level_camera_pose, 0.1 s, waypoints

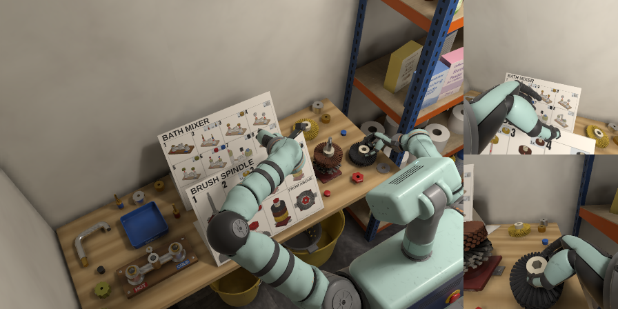R 374 1299 1015, -72 68 -14, -19 1 98, 19, tips 13 17 104, 13 60 105, 5 38 53. L 39 998 853, 32 68 66, 90 0 -44, 41, tips 12 -3 105, 13 -76 106, 5 -36 63. Base. Camera 1347, -7 78 62, 100 9 0
R594825504428568486481501598019t500500500i500500500m500500500 L510750463532568566590500456041t500500500i500500500m500500500 B500500500

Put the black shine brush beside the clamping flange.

R594828504428568486481501598004t502520495i503480494 Lt500501500
